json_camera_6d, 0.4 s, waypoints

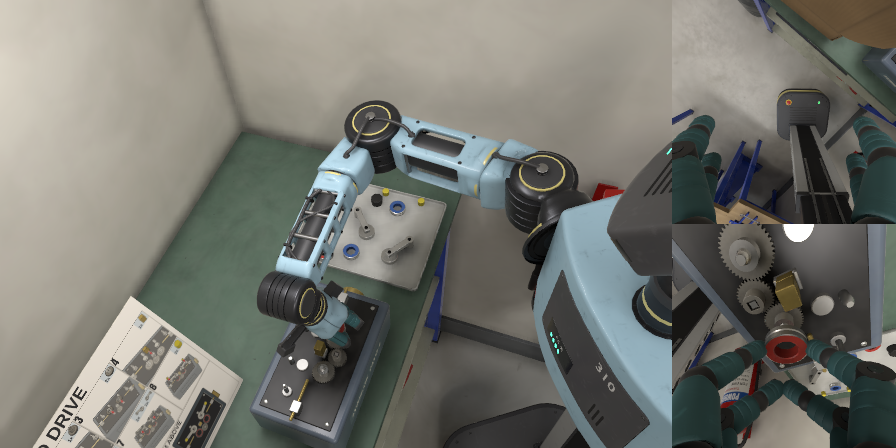R 8 170 1052, 36 29 89, -70 -54 46, 31, tips 18 -21 131, 19 25 132, -19 6 126, -19 -7 127. L 104 385 650, 10 57 82, -25 -78 57, 112, tips 19 66 131, 19 -66 131, -19 -66 131, -19 66 131. Base. Camera 1978, -10 -57 -82
{"right": {"position": [0.008, 0.170, 1.052], "rotation": [-0.617, 0.787, -0.010, -0.702, -0.544, 0.460], "gripper": 0.031, "thumb": [0.018, -0.021, 0.131], "index": [0.019, 0.025, 0.132], "middle": [-0.019, 0.006, 0.126], "ring": [-0.019, -0.007, 0.127]}, "left": {"position": [0.104, 0.385, 0.650], "rotation": [-0.962, 0.265, -0.066, -0.254, -0.781, 0.571], "gripper": 0.112, "thumb": [0.019, 0.066, 0.131], "index": [0.019, -0.066, 0.131], "middle": [-0.019, -0.066, 0.131], "ring": [-0.019, 0.066, 0.131]}, "base": [0.000, 0.000, 0.000]}

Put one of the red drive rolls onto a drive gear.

{"right": {"position": [0.009, 0.175, 1.056], "rotation": [-0.614, 0.790, -0.014, -0.705, -0.540, 0.460], "gripper": 0.016, "thumb": [0.018, -0.010, 0.128], "index": [0.019, 0.005, 0.125], "middle": [-0.019, 0.004, 0.126], "ring": [-0.019, -0.005, 0.125]}, "left": {"position": [0.104, 0.385, 0.651], "rotation": [-0.962, 0.264, -0.067, -0.254, -0.781, 0.570], "gripper": 0.112, "thumb": [0.019, 0.066, 0.131], "index": [0.019, -0.066, 0.131], "middle": [-0.019, -0.066, 0.131], "ring": [-0.019, 0.066, 0.131]}, "base": [0.000, 0.000, 0.001]}
